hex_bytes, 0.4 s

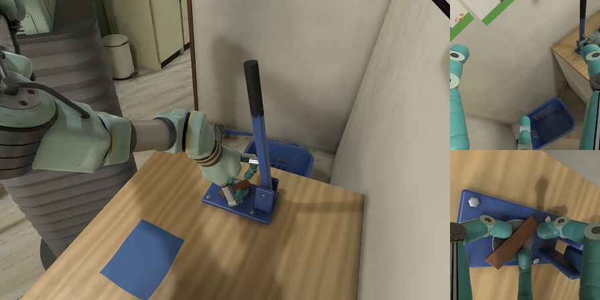R 44 527 466, 46 86 23, 77 -25 -58, 35, tips 0 -26 132, 22 13 132, -22 13 132. L -131 46 907, 79 33 -52, -57 6 -82, 142, tips 0 82 147, 71 -41 147, -71 -41 147. Camera 565, 1 67 75, 100 -1 0

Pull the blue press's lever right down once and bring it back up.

7D27E772E800800800B4A8007D280C82080F8077F480A801800800800800800800000800800800800800800800800800
